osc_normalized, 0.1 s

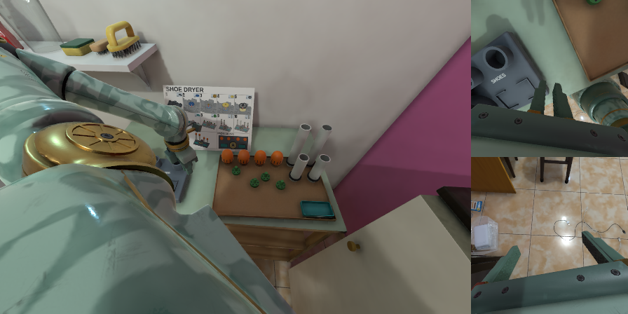R -203 -455 516, -41 -42 -81, -84 51 16, 110. L 207 438 922, -1 0 -100, 6 -100 0, 14. Base. Head 50 49. Camera 110 60 1388, 43 50 -75, 76 -65 0

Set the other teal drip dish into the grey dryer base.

[0.000, 0.000, 0.000, 0.000, 0.000, 0.000, -1.00, 0.103, -0.105, -0.010, 0.001, 0.001, -0.064, 0.75, 0.000, 0.000, 0.000, 0.000, 0.000]
